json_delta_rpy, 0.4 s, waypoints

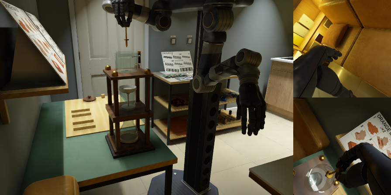R 443 45 567, 0 -1 -100, 94 33 0, 7, tips 15 34 124, 24 57 125, 6 56 126, -11 43 56, -22 42 51. L 223 482 236, 0 0 -100, -70 -72 0, 96, tips 15 12 123, 21 -106 124, 4 -106 125, -13 -107 122, -28 -104 102. Base. Camera 853 857 547, -51 -80 -32, -85 53 0

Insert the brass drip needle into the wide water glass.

{"right": {"position": {"x": -1.2, "y": 1.0, "z": -70.8}, "rotation": {"roll": 0.2, "pitch": -0.8, "yaw": 0.3}, "grip": 0.00, "thumb": {"thumb_x": 0.9, "thumb_y": 12.2, "thumb_z": -3.9}, "index": {"index_x": -0.8, "index_y": -6.4, "index_z": -2.5}, "middle": {"middle_x": -0.4, "middle_y": -6.1, "middle_z": -3.0}, "ring": {"ring_x": -0.2, "ring_y": 0.2, "ring_z": -0.3}, "little": {"little_x": 0.7, "little_y": -0.9, "little_z": 0.7}}, "left": {"position": {"x": -0.1, "y": -0.9, "z": 0.4}, "rotation": {"roll": 0.1, "pitch": 0.0, "yaw": 0.0}}, "base": {"forward": 0.1, "left": 0.1, "turn_left": 0.0}}
